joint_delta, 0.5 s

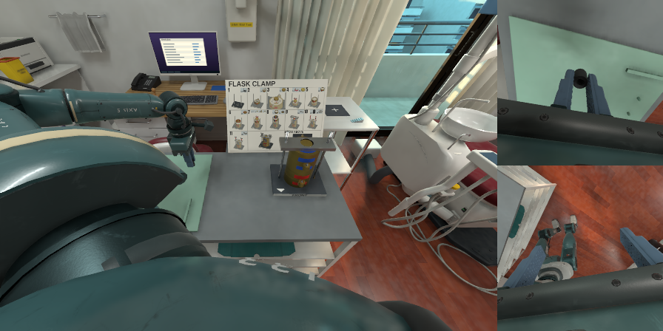R joints -14 135 43 92 -44 105 -149, 373 -303 476, 0 0 -100, 0 -100 0, 110. L joints 72 103 -88 111 -92 73 -38, 291 511 97, 1 0 -100, -73 -68 -1, 19. Torso joints 479. Base. Head 42 45. Camera 89 54 530, 53 47 -71, 67 -74 0

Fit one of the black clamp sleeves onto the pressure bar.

L557353640515530697652495 B500500500
